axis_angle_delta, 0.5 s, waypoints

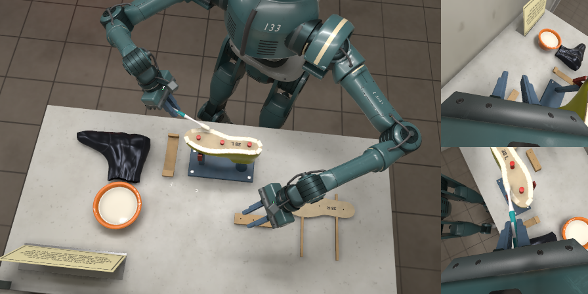R 418 -66 280, -6 48 -88, 96 27 8, 12. L 552 302 262, 57 -41 -71, -58 -81 1, 28. Base. Camera 797 325 1346, -32 -18 -93, -58 81 4

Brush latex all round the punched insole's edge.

right position: 1.2 -1.9 -0.9; rotation: -0.86 -0.32 -0.40 1.0; gripper: 0.0
base: 0.0 0.0 0.0
